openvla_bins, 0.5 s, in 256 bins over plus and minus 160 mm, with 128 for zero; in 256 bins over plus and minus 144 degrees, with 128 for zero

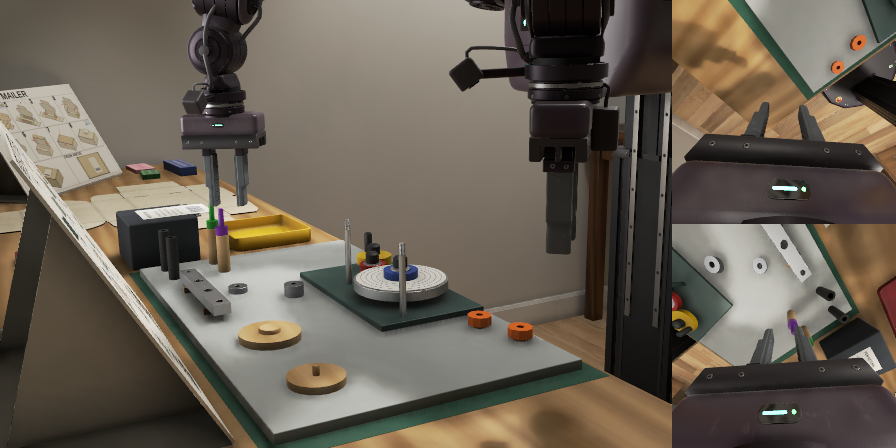R -156 -39 1156, 4 97 23, -98 0 19, 30. L 204 8 724, 4 97 22, 35 -22 91, 42. Base. Camera 342, -3 -97 -23

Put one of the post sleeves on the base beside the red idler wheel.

54 139 147 128 135 130 69 128 128 128 128 128 128 97 128 128 128
